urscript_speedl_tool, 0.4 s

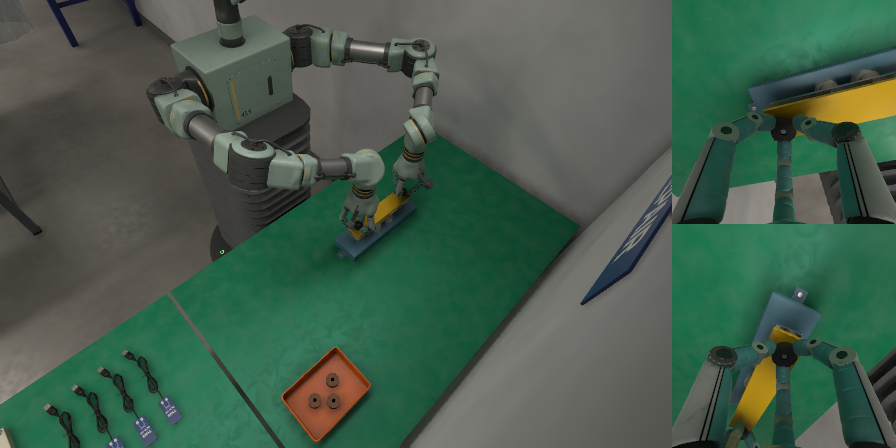R 106 880 634, 1 100 -1, -62 1 78, 23, tips 0 -19 146, 17 10 145, -18 9 146. L 251 879 772, 0 100 -1, -52 -1 -85, 23, tips 0 20 146, 17 -9 145, -17 -9 145. Base. Camera 1787, 4 81 59, 100 -4 0

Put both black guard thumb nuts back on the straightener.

speedl(in_tool([0.000, -0.001, 0.000, 0.00, -0.01, 2.06]), a=5) # right
rq_move(240) # right
set_thumb([0.000, 0.000, 0.000]) # right
set_index([0.000, 0.000, 0.000]) # right
set_middle([0.000, 0.000, 0.000]) # right
speedl(in_tool([0.000, 0.002, 0.001, -0.01, -0.01, 2.06]), a=5) # left
rq_move(241) # left
set_thumb([0.000, 0.000, 0.000]) # left
set_index([0.000, 0.000, 0.000]) # left
set_middle([-0.002, 0.000, 0.003]) # left
set_base([0.000, 0.000, 0.000])
